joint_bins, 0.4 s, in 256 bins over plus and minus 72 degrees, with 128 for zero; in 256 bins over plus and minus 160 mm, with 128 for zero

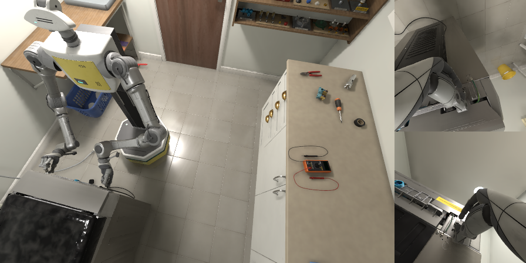R joints 6 24 -38 74 35 64 -20, 612 -223 -9, 97 24 2, -4 10 99, 6, tips 17 35 123, 19 66 124, 7 48 75, -11 44 70. L joints 39 37 -85 103 -13 -80 -65, 631 164 -10, 97 26 3, -6 12 99, 5, tips 17 -36 122, 19 -66 124, 7 -47 76, -11 -43 70. Torso joints 821. Base. Camera 708 713 1090, -44 -7 -90, -17 99 1

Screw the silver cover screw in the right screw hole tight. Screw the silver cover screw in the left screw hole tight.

122 146 133 156 101 74 98 14 128 128 128 128 128 128 128 128 130 128 128 128 108 141 155 133 122 187 170 13 128 128 128 128 128 128 128 128 129 128 128 128 128 128 128 128
